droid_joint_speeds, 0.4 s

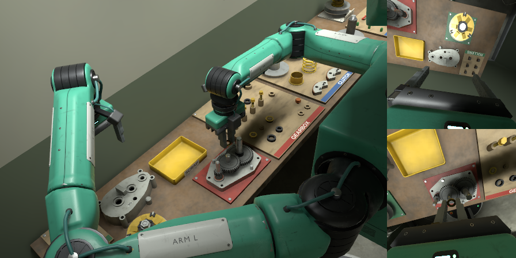R joints 80 14 -81 109 -96 100 -79, 458 36 127, -1 -1 -100, -13 -99 1, 21. L joints 95 55 -77 96 -86 106 -139, 598 348 263, 1 -1 -100, 0 100 -1, 110. Torso joints 612. Base. Camera -32 628 880, 54 -51 -67, -75 -66 -10

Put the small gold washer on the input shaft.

[-0.04, -0.29, -0.09, -0.22, -0.09, -0.06, 0.07, 0.92, 0.00, 0.00, 0.00, 0.00, 0.00, 0.00, 0.01, 0.00, 0.000, 0.000, 0.000, 0.000]
